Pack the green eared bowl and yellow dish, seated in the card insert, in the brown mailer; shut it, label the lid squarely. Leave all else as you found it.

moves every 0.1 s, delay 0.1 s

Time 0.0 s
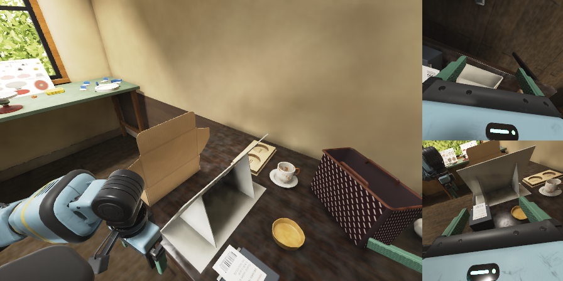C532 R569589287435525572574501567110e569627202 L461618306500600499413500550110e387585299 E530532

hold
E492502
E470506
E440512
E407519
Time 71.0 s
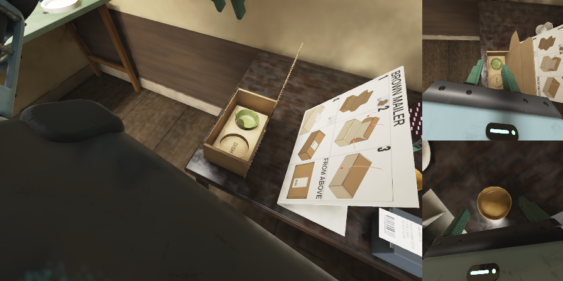C556 R658620306523595520566500424110e618553225 L513538357539580545576500434040e419522336 E535557

hold
hold
R499500500
hold
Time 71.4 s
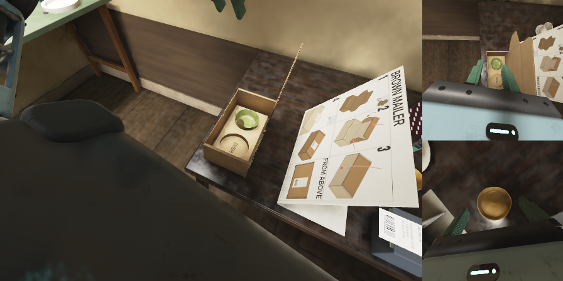C556 R658620306523595520566500425110e617553225 L513539357539580545576500434040e419522336 E535557

hold
R501506500
R501513501
R500520502
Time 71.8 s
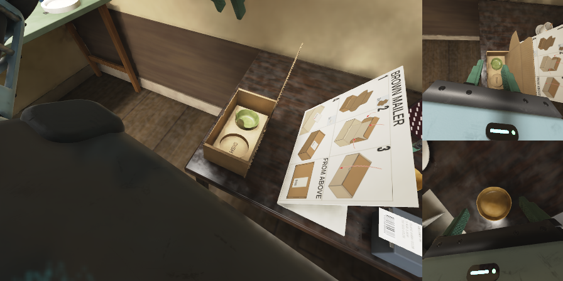C556 R658623307523595520566500425110e617555226 L513539357539580545576500434040e419522336 E535557

R500523503
R500523502
R500520501
R500515500
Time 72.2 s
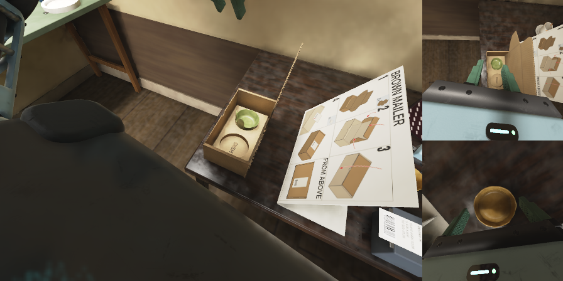C556 R658633307523595520565500424110e613560230 L513539357539580545576500434040e419522336 E535557

R500511500
hold
R500502500
hold
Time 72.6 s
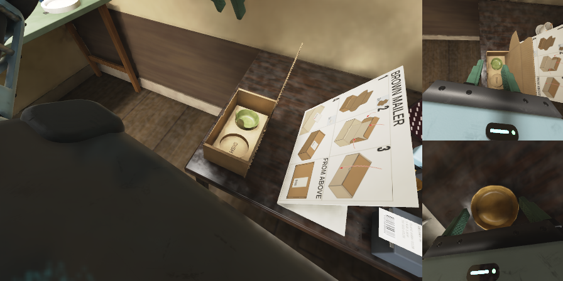C556 R659636307523595520565500424110e612561231 L513538357539580545576500434040e419522336 E535557

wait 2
R500500500500499500460
R500500500500499500460
R500500500500500500460
R500500500500500500490
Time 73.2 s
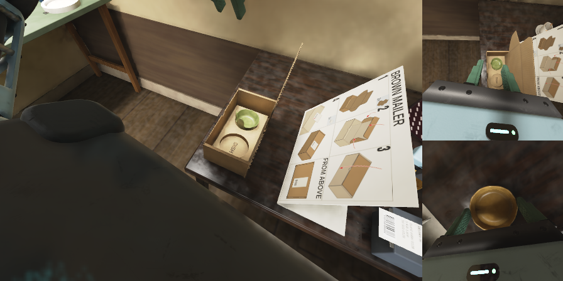C556 R659636307523595520566500425101e612561231 L513539357539580545576500434040e419522336 E535557

R500496500500500500490
R500488500500500500490
R500477500
R500467500
R497462499501499500500
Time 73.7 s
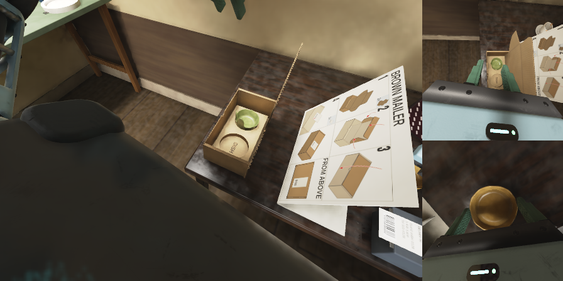C556 R658631307523595520566500425101e614559229 L513539357539580545576500434040e419522336 E535557

R490462496503497499500
R483465492506495498500e521479464
R476470489508493497500
R470473487510491497500
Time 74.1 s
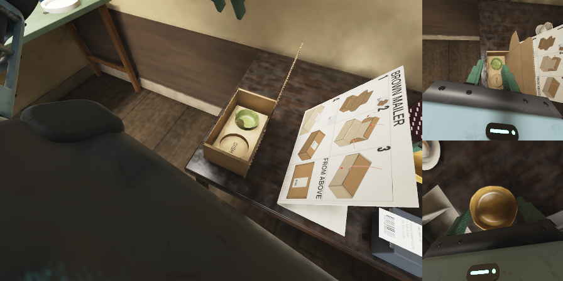C556 R654615306524593526569502428101e621550218 L513539357540580545575500434040e419522336 E535557

R465472486511489496500
R465471486511489496500
R471475489509491497500
R480482492507494498500
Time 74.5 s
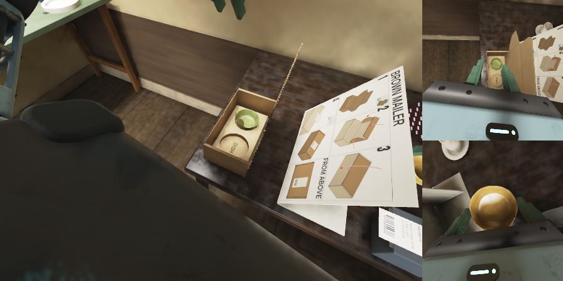C556 R639601299525585546580508441101e628545197 L513539357540580545575500434040e419522336 E535557

R490491497
R497497499501499500500
hold
hold
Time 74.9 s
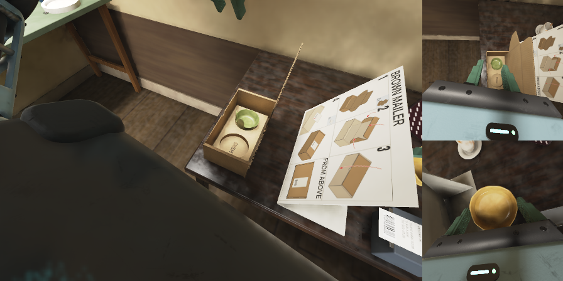C556 R635597297524583550583509444101e628545194 L513539357539580545576500434040e419522336 E535557

hold
B498502496
B496505489
B494509482
R499499500 B492512475
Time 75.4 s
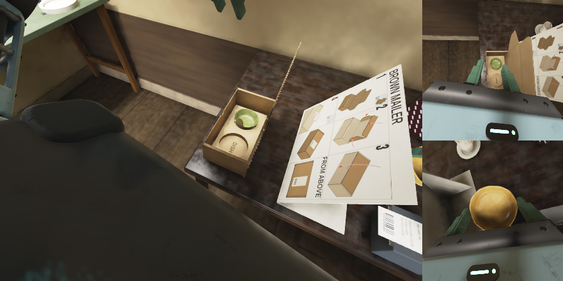C556 R635597297524583550583509445101e627545193 L513539357539580545576500434040e419522337 E535557

B489515468
B487519462
B486522456
B484525450
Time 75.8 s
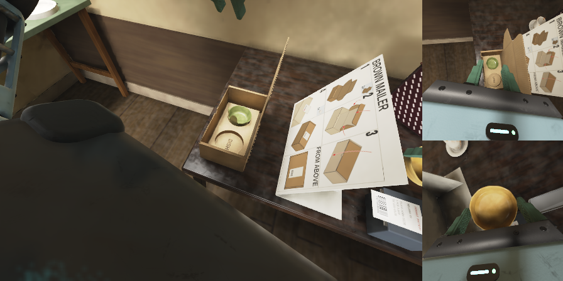C556 R635598297524583550583510445101e628545194 L513539357539580545576500434040e418522336 E535557

B482527444
B480529439
B479532434
B478534431
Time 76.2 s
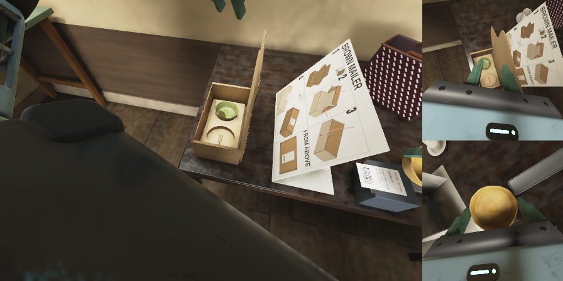C556 R635597297524583550583509445101e626545190 L513539357539580545576500434040e420522338 E535557

B477537426
B476538423
B476539421
B475540420
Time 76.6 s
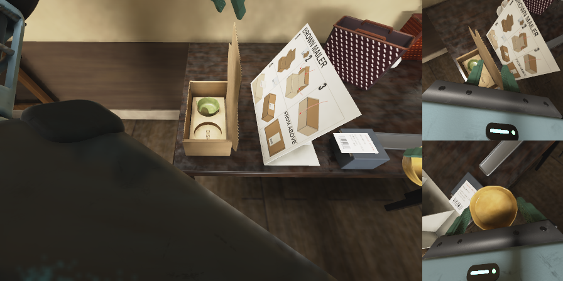C556 R635597297524583550583509445101e628545194 L513539357539580545576500434040e419522336 E535557

B475541418
B475541417
B474541417
B474540418
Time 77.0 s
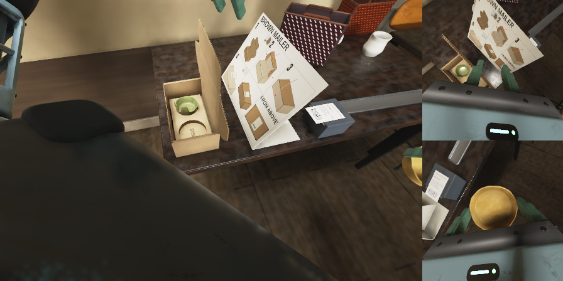C556 R635597297524583550583509445101e628545194 L513539357539580545576500434040e419522336 E535557

B475540419
B476539420
B476538422
B476537425
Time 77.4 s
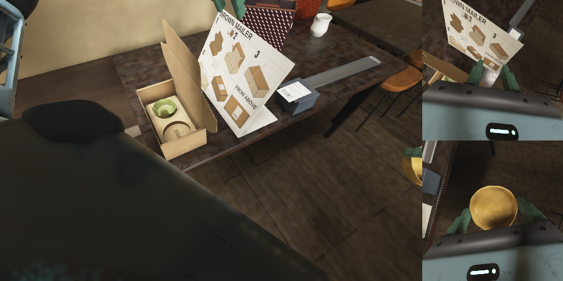C556 R635597297524583550583509445101e628545194 L513538357539580545576500434040e419522336 E535557

B477535429
B479533433
B481530438
B482528443
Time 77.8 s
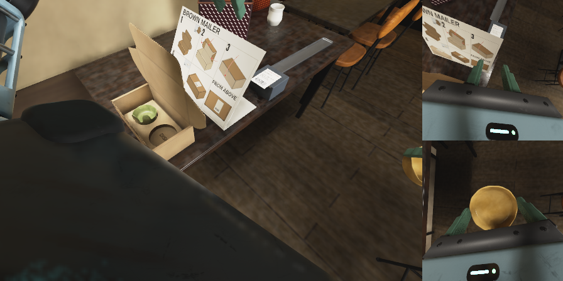C556 R635597297524583550583509445101e626545191 L513538357539580545576500434040e420522338 E535557

B483525448
B485523454
B487519460
B489516466
